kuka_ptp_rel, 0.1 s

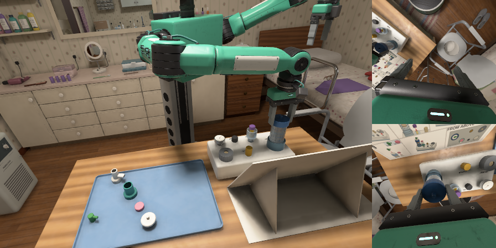R joints 96 23 -100 83 -84 83 89, 652 -82 195, 0 0 -100, -50 -87 0, 59. L joints 120 39 -102 92 -67 97 -128, 596 213 414, 0 0 -100, 0 100 0, 110. Torso joints 647. Base. Camera 927 -697 579, -69 49 -53, 62 78 -8

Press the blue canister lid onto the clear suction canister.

R: PTP_REL {A1 0.12, A2 0.14, A3 0.05, A4 0.32, A5 0.03, A6 0.07, A7 0.18}
R: GRIP(47.0)
L: PTP_REL {A1 0.04, A2 0.05, A3 0.01, A4 0.11, A5 0.01, A6 0.00, A7 0.06}
